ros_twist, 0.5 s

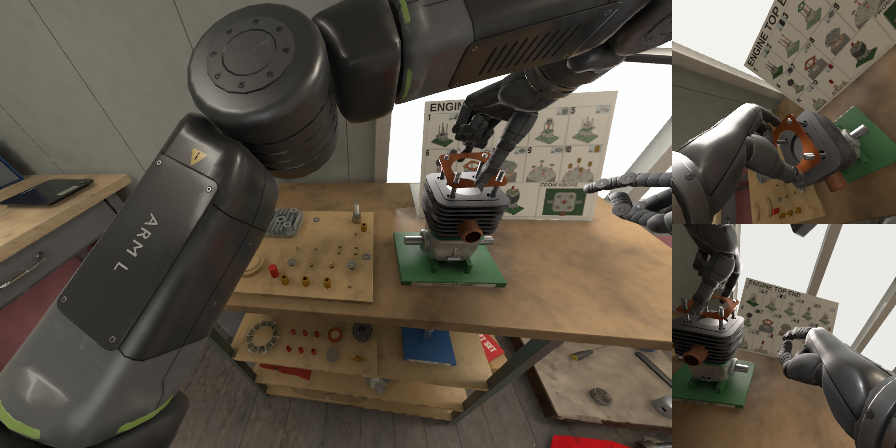R 528 -193 178, 29 49 -82, 92 9 38, 0, tips 33 78 94, 29 110 121, 5 40 64, -10 38 59, -22 37 55. L 570 -11 230, -12 28 -95, -95 -33 3, 53, tips 15 1 126, 15 -90 126, 6 -44 67, -10 -42 60, -22 -40 54. Base. Head 25 30. Camera 169 36 408, 68 37 -64, 41 -91 -8

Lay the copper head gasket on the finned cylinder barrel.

right_twist: {linear: {x: 0.000, y: 0.000, z: 0.000}, angular: {x: 0.00, y: 0.00, z: 0.00}}
right_gripper: {position: 0.000}
right_thumb: {thumb_x: 0.000, thumb_y: 0.000, thumb_z: 0.000}
right_index: {index_x: 0.000, index_y: 0.000, index_z: 0.000}
right_middle: {middle_x: 0.000, middle_y: 0.000, middle_z: 0.000}
right_ring: {ring_x: 0.000, ring_y: 0.000, ring_z: 0.000}
right_little: {little_x: 0.000, little_y: 0.000, little_z: 0.000}
left_twist: {linear: {x: -0.001, y: 0.000, z: -0.006}, angular: {x: 0.00, y: 0.00, z: 0.00}}
left_gripper: {position: 0.047}
left_thumb: {thumb_x: 0.000, thumb_y: -0.005, thumb_z: -0.001}
left_index: {index_x: 0.000, index_y: 0.006, index_z: 0.000}
left_middle: {middle_x: 0.000, middle_y: 0.000, middle_z: 0.000}
left_ring: {ring_x: -0.002, ring_y: -0.001, ring_z: -0.003}
left_little: {little_x: 0.000, little_y: 0.000, little_z: 0.000}
cmd_vel: {linear: {x: 0.000, y: 0.000}, angular: {z: 0.000}}
head: {pan: 0.00, tilt: 0.00}
